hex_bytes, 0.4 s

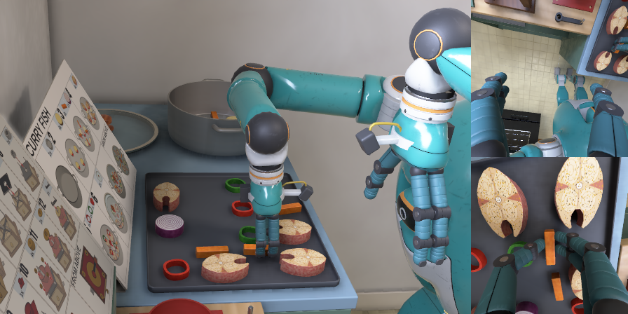R 108 628 884, 9 100 3, 6 2 -100, 13, tips 0 -15 145, 12 15 146, -12 15 146. L 244 387 625, 0 100 0, -26 0 96, 126, tips 0 75 145, 12 -74 147, -12 -74 147. Base. Camera 651, 4 45 89, 100 -8 0

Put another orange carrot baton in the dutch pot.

83E6565CD7E98087FCFFF800800800800800800800800800800800800800800800000800800800800800800800800800800800800
